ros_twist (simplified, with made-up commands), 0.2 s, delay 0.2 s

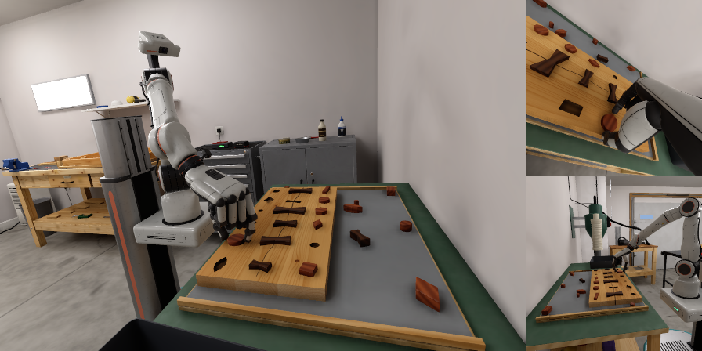R 443 -309 62, 5 -2 -100, 98 -17 5, 31, tips 22 31 177, 21 102 178, 9 63 91, -14 59 81, -31 58 74. Base. Camera 727 -876 369, -31 92 -25, 95 29 -10

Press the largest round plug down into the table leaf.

twist: {linear: {x: -0.003, y: -0.002, z: 0.037}, angular: {x: 0.00, y: 0.00, z: 0.00}}
gripper: {position: 0.033}
thumb: {thumb_x: -0.001, thumb_y: -0.008, thumb_z: 0.000}
index: {index_x: 0.000, index_y: 0.008, index_z: 0.000}
middle: {middle_x: 0.000, middle_y: 0.000, middle_z: 0.001}
ring: {ring_x: 0.000, ring_y: -0.008, ring_z: 0.011}
little: {little_x: 0.005, little_y: -0.008, little_z: 0.004}
cmd_vel: {linear: {x: 0.000, y: 0.000}, angular: {z: 0.00}}
